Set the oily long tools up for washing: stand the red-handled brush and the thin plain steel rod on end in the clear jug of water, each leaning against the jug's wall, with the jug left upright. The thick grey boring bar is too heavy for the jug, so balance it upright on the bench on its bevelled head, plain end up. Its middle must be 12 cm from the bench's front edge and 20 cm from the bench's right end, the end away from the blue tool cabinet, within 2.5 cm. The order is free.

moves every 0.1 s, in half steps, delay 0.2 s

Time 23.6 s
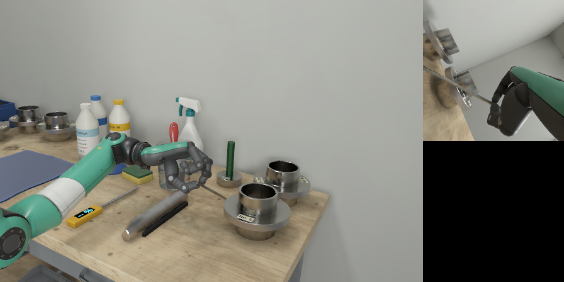C518 R500591445561549438572432517000t524545633i528567636m509556579

R504474509470478490500
R504472509471478492500
R504474509472478493500
R506474511471478495500
R507474512472478496500
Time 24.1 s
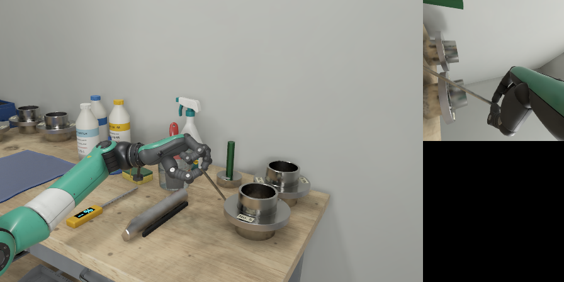C518 R502582448577527441559436548000t524545633i528567636m509556579

R507476512472476496500
R507476512473476498500
R507478512473476501500
R508480514472476503500
R509480516472476503500
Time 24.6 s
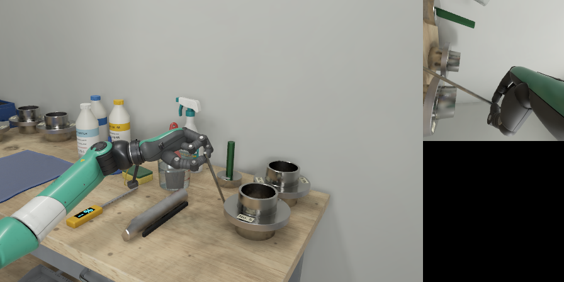C518 R504574453590509456543454578000t524545633i528567636m509556579

R510478517474476505500
R509476518473476508500
R509468521473476508500
R507456530473478508500
R503440538473480511500
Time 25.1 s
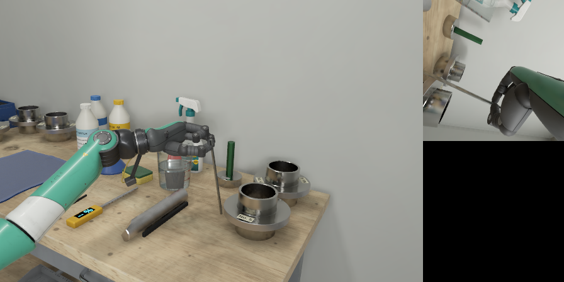C518 R507568458596505474527476593000t524545633i528567636m509556579

R498424547477480513500
R491414552483484510500
R487410552488490507500
R483410553
R480412553498498501500
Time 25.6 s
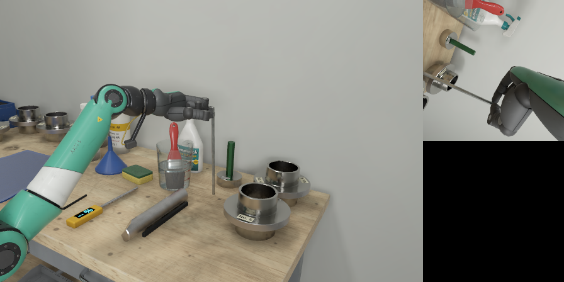C518 R506549470599510489511498599000t524545633i528567636m509556579

R477414555
R475418559
R472424569
R468434574
R466452578
